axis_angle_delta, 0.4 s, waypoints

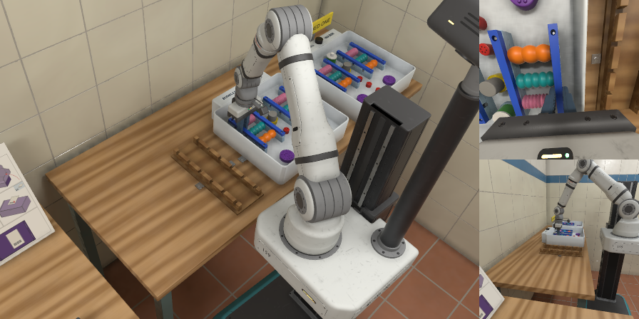R -123 -478 75, 0 0 -100, 100 8 0, 13. Base. Camera 712 370 1255, -47 -47 -75, -76 65 7

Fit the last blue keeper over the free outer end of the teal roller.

position: 0.0 0.0 -0.2; rotation: 0.27 0.06 -0.96 0.5; gripper: 2.8
base: 0.0 0.0 0.0
